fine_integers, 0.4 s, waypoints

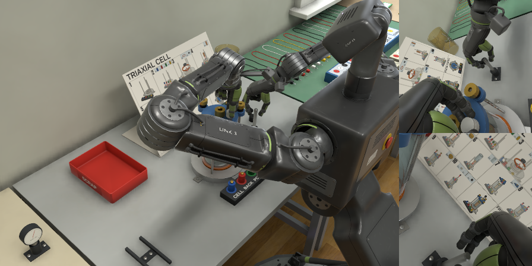R 388 -132 104, 0 0 -100, 94 34 0, 21, tips 15 29 124, 24 65 126, 7 65 125, -10 40 66, -22 39 59. L 336 75 239, -3 7 -100, -58 81 7, 15, tips 17 -31 124, 24 -60 125, 5 -63 125, -9 -41 58, -21 -41 53. Base. Camera -288 909 965, 53 -59 -62, -74 -67 1
38757,-13164,10357,-18089,-25670,-6,2052,1472,2919,12428,2360,6460,12561,651,6482,12540,-974,4027,6632,-2154,3932,5944,33600,7517,23940,9476,-29874,-1102,1544,1690,-3108,12441,2381,-6009,12488,545,-6295,12535,-939,-4062,5762,-2119,-4064,5252,0,0,0

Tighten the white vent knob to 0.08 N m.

38752,-13140,10312,-18083,-25666,4,1990,1504,2897,12399,2358,6485,12530,651,6508,12518,-980,4045,6648,-2124,3945,6007,33675,7744,23940,-2836,-31015,-1051,69,1394,-5013,11735,2247,-5342,12253,550,-5353,12157,-1017,-4229,5575,-2117,-4147,5083,2,4,1
